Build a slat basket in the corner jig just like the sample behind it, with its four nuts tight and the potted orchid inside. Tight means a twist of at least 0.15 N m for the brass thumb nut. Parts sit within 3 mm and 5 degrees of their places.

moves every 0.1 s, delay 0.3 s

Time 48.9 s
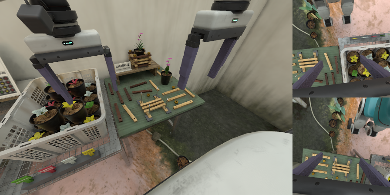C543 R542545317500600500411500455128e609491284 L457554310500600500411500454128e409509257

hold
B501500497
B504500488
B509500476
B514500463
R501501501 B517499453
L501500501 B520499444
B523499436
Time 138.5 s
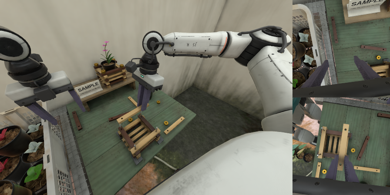C543 R494589324484598487437500578019e579522323 L422583310495600505577500563089e387524242

R500500500 L480539529505500503500
L481537527504500503500
L486528521504500503500
L491517514
L495508507
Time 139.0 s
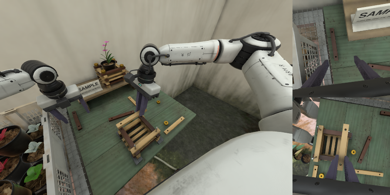C543 R492595323484598487437499578019e578525324 L411605326489599512577500564089e390535248

hold
L500500500
hold
R499500501
R495501505500499499500
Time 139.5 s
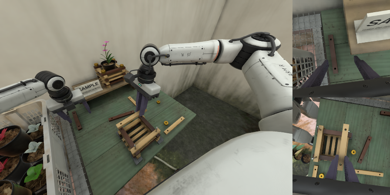C543 R492595323484598487437500578019e578525324 L406614333487598515577500564089e393540251

R491502508
R493505506
R497508503
R499508501
R500507500
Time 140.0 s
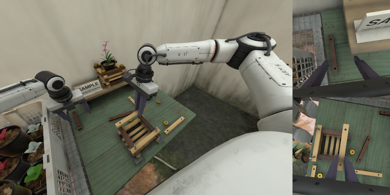C543 R490595325485598487436500577019e575525325 L406614333487598516577500564089e393540251

R500504500
hold
hold
R500506500e500499500
R500513500
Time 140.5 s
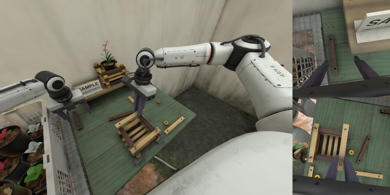C543 R489599326485598487436500577019e574526326 L406614333487598516577500564089e393540251

R500518500
R500521500
R500517500
R500511500500500500514
R500505500500500500509
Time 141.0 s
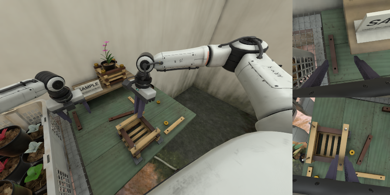C543 R489604326485598487436500577019e574528326 L406614333487598516577500564089e393540251

R500502500
hold
hold
hold
hold
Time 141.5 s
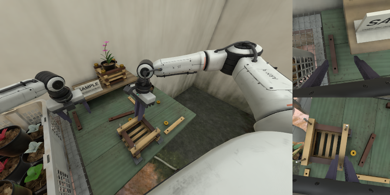C543 R489609326485598487436500577020e573530326 L406614333487598516577500564089e393540251

hold
hold
R500492500
R500482500
R500468500
R502459500500500500504
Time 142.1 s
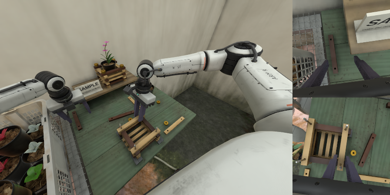C543 R489609326485598487436501577028e573530326 L406614333487598516577500564089e393540251

R514466500501500499500e513483494
R529481499502500497500
R539501499502501497500
R545518499503501496500
R547526498503500495500
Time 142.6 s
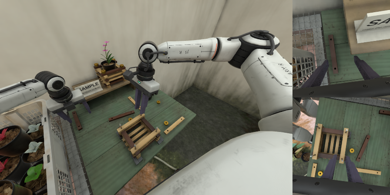C543 R494593326485598488436500577032e577524325 L406614333487598516577500564089e393540251

R547526498503500495500
R547525499503501495500
R547525499503501496500
R546525498503500496500
R542523498503500495500
